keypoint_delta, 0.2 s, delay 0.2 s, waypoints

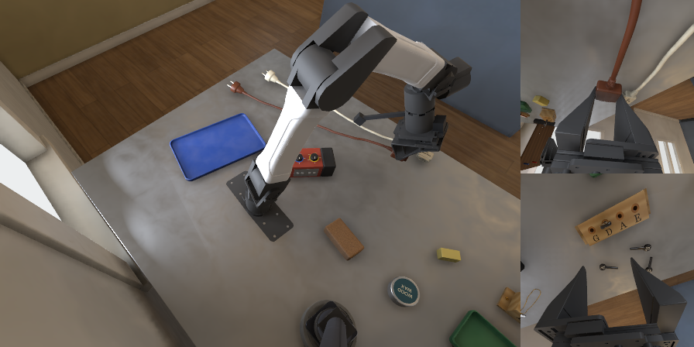R 621 512 30, -2 100 5, -51 -5 86, 75. L 364 584 430, 37 90 -23, 53 0 84, 35. Camera 631, 0 85 53, 100 0 0

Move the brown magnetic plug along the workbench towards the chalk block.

L533491470497500492508500509
